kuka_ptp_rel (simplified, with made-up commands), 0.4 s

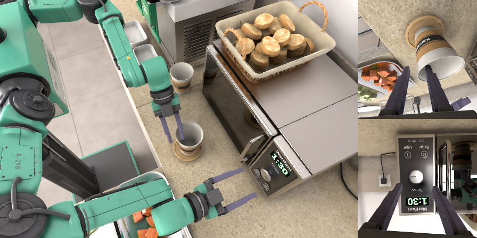R joints 40 108 -75 111 103 22 -2, 499 -513 158, 97 0 -24, 2 99 12, 60. L joints 92 -11 -101 81 92 -44 -12, 396 -291 110, 0 -58 -82, 97 -19 14, 30. Torso joints 874. Camera 275 -586 791, 20 45 -87, 91 -42 -1

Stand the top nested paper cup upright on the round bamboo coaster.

R: PTP_REL {A1 0.01, A2 -0.01, A3 0.03, A4 -0.01, A5 0.01, A6 -0.05, A7 0.00}
L: PTP_REL {A1 5.92, A2 7.11, A3 3.13, A4 8.83, A5 3.42, A6 -2.70, A7 1.50}
